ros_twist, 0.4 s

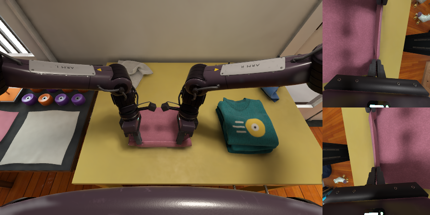R 364 -74 821, -41 17 -89, 91 0 -42, 3. L 364 91 821, -41 -17 -90, -91 0 41, 3. Base. Head 0 56. Camera 127 0 1420, 55 0 -83, 0 -100 0

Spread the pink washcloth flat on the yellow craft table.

right_twist: {linear: {x: 0.030, y: 0.000, z: -0.013}, angular: {x: -0.01, y: 0.50, z: 0.00}}
right_gripper: {position: 0.000}
left_twist: {linear: {x: 0.031, y: -0.001, z: -0.014}, angular: {x: 0.01, y: 0.52, z: -0.02}}
left_gripper: {position: 0.000}
cmd_vel: {linear: {x: 0.000, y: 0.000}, angular: {z: 0.000}}
head: {pan: 0.00, tilt: 0.00}
